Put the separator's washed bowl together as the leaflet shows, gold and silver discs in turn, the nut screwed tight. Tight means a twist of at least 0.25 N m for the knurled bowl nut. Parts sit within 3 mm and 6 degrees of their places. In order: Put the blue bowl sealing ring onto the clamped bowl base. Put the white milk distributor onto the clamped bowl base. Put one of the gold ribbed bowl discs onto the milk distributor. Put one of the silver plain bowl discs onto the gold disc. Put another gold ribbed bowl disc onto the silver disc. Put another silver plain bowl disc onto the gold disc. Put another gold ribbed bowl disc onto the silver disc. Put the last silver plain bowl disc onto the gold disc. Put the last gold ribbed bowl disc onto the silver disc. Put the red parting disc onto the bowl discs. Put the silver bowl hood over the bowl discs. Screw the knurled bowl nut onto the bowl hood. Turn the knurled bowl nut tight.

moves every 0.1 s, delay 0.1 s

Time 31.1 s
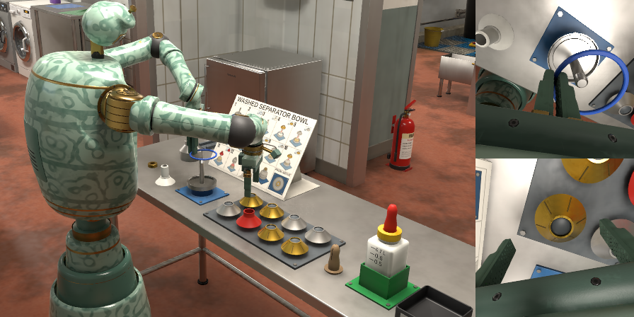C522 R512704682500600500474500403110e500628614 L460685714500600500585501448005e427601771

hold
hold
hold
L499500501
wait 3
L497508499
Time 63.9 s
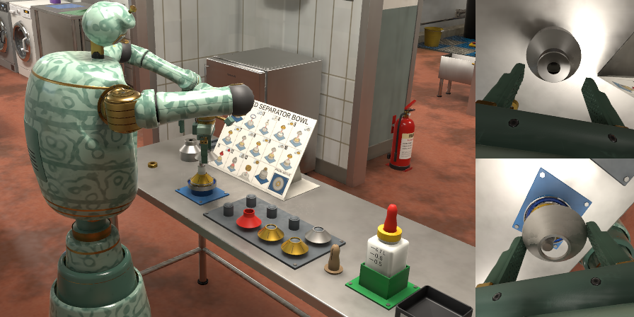C522 R472685704500600500491500400079e499613638 L453695790500600500585500447075e387613802

R491499507
hold
hold
hold
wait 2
R501508500
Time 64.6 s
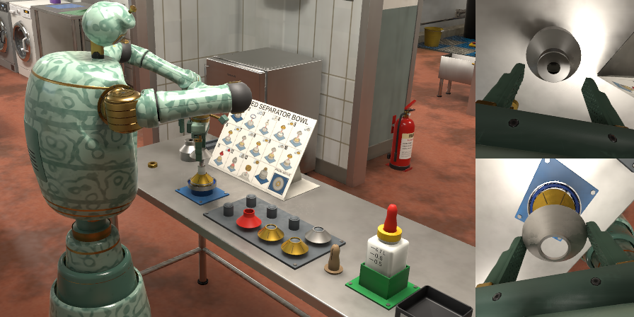C522 R469685707500600500491500400079e498613643 L453695790500600500585500447075e387613802

R501518500
R501530500
R500537500
R500535500
R500528500
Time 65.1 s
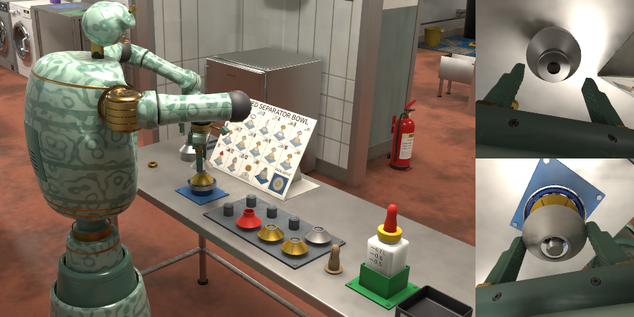C522 R469697707500600500491500400079e498622644 L453695790500600500585500447075e387613802

R499520499
R499512500500501500518
R500506500
hold
hold
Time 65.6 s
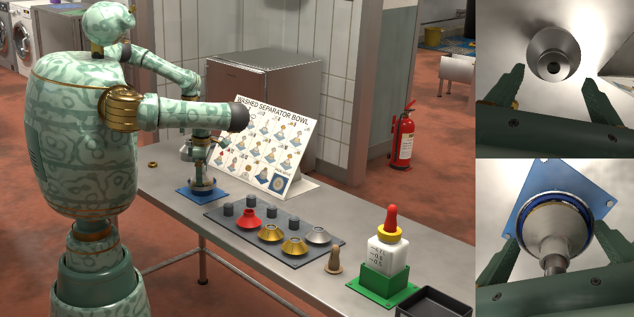C522 R469707707500600500490500400097e497629645 L453695790500600500585500447075e387613802

hold
hold
R500488499
R501477498
R505466491500501500500
R512461481500502500500
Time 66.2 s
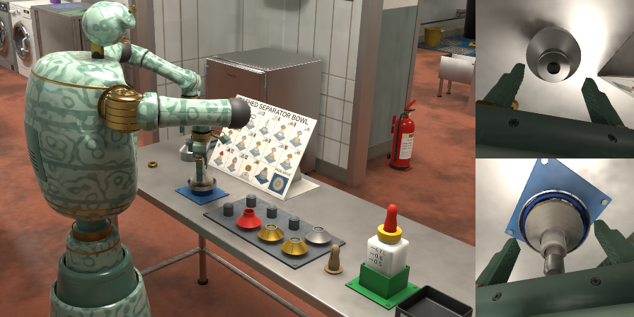C522 R470701707500600500490500400097e497625644 L453695790500600500585500447075e387613802

R520467470500502500500
R526479461500502500500
R530491456500503500500
R531499455499504500500
R531504456499504500500
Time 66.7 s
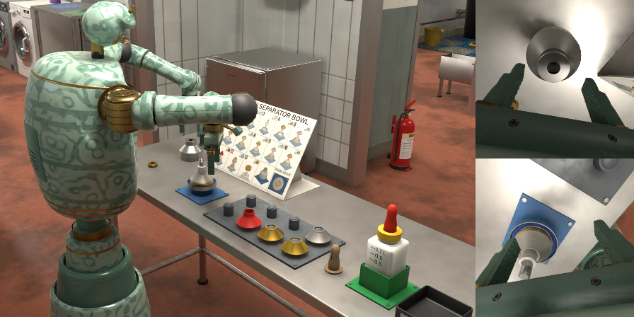C522 R482689688500600501485501401097e501616623 L453695790500600500585500447075e387613802

R530508455
R529510456500502500500
R530511456500503499500
R530511456
R530510456499502500500e485503463
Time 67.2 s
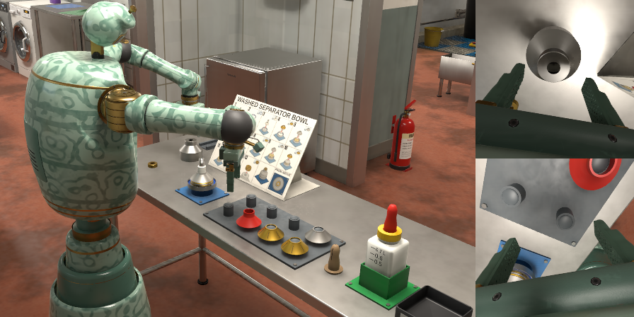C522 R499694664500600501480501402097e497619596 L453695790500600500585500447075e386613802

R530510456499503500500e485500468
R530510457
R530510457500502499500
R530510457500503499500
R528510460
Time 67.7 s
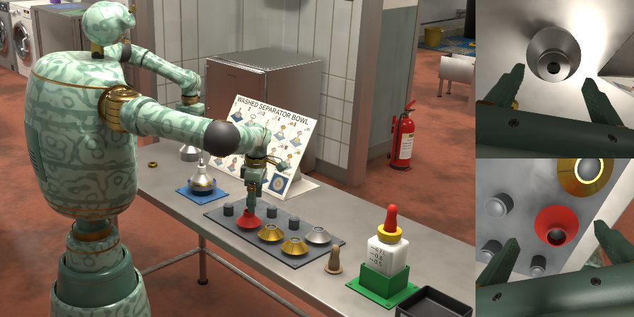C522 R515700641500600500476500403097e489621579 L453695790500600500585500447075e386613802

R525509464500502500500
R518506472
R512503482
R506501492
R501500498
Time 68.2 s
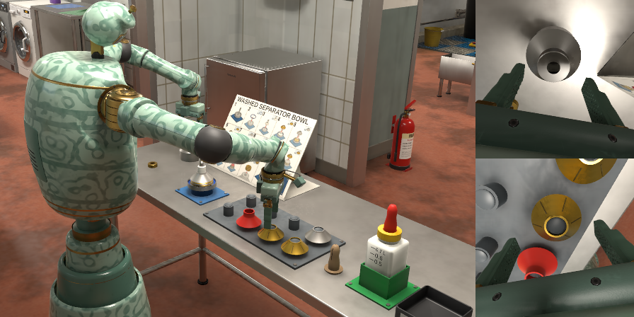C522 R525703625500600500474500403097e484622572 L453695790500600500585500447075e386613802

hold
hold
R499515500
R498529500500501500500
R499529500
R499521501
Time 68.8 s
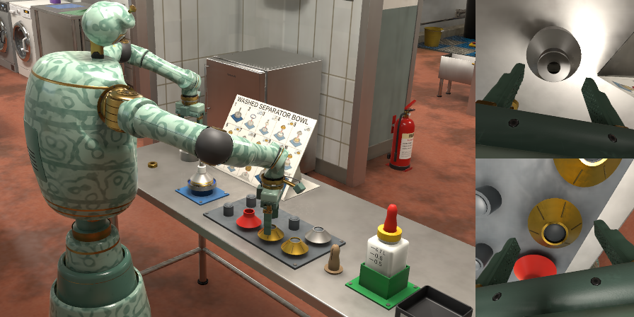C522 R525710625500600500473500404097e485624573 L453695790500600500585500447075e387613802

R499512500
R499505500
R500501500
R500500500
hold
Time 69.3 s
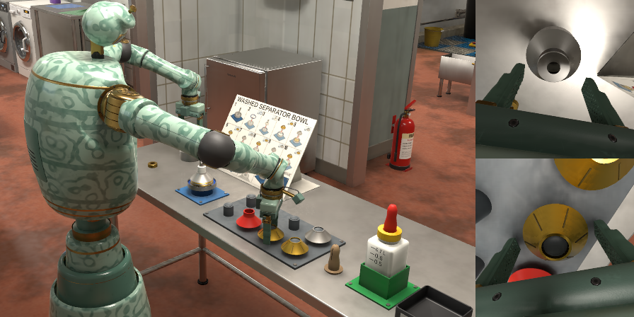C522 R525716625500600500473500404097e486627575 L453695790500600500585500447075e387613802

R499499500500500500460
R499499500500500500460
R500500499500500499460
R500500499500500499490
R500498500500500500490
